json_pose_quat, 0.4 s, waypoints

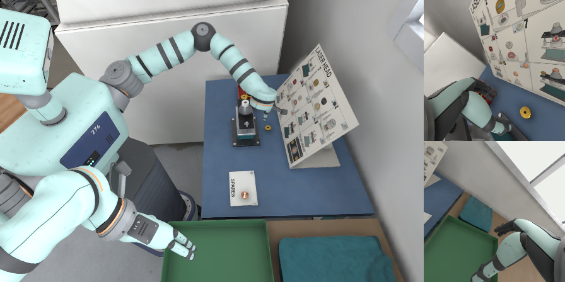R 480 -139 351, 0 0 -100, 100 0 0, 81, tips 13 -10 103, 18 89 104, 3 90 105. L 524 461 106, -1 0 -100, 11 -99 0, 54, tips 13 -6 104, 18 -73 106, 3 -72 105. Base. Camera 636 -160 801, -32 48 -82, 91 41 -11
{"right": {"position": [0.480, -0.139, 0.351], "rotation": [0.000, -0.707, -0.707, 0.001], "gripper": 0.081, "thumb": [0.013, -0.010, 0.103], "index": [0.018, 0.089, 0.104], "middle": [0.003, 0.090, 0.105]}, "left": {"position": [0.524, 0.461, 0.106], "rotation": [0.001, 0.999, 0.053, -0.006], "gripper": 0.054, "thumb": [0.013, -0.006, 0.104], "index": [0.018, -0.073, 0.106], "middle": [0.003, -0.072, 0.105]}, "base": [0.000, 0.000, 0.000]}

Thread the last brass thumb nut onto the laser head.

{"right": {"rotation": [0.001, -0.707, -0.707, 0.001]}, "left": {"position": [0.541, 0.460, 0.043], "rotation": [-0.002, 0.979, 0.206, -0.001], "middle": [0.003, -0.073, 0.105]}}
